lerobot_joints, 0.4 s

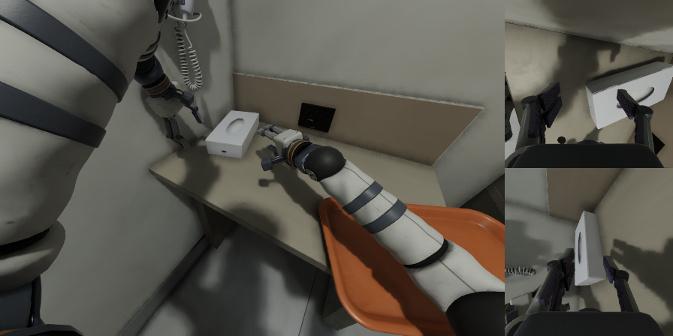R joints 93 -2 113 77 -148 -36 101, 570 231 90, 56 77 -30, 4 -39 -92, 50. L joints 160 0 -59 91 68 -63 19, 479 461 95, 35 -5 -93, 93 14 34, 93. Torso joints 319. Camera 162 44 359, 65 39 -65, 51 -86 0
{"right_j1.pos": 93.0, "right_j2.pos": -2.1, "right_j3.pos": 113.4, "right_j4.pos": 76.9, "right_j5.pos": -147.9, "right_j6.pos": -35.7, "right_j7.pos": 100.7, "right_grip.pos": 41, "left_j1.pos": 160.1, "left_j2.pos": -0.3, "left_j3.pos": -58.7, "left_j4.pos": 91.2, "left_j5.pos": 68.2, "left_j6.pos": -63.3, "left_j7.pos": 18.5, "left_grip.pos": 77, "t1.pos": 319.5}

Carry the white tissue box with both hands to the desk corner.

{"done": true}
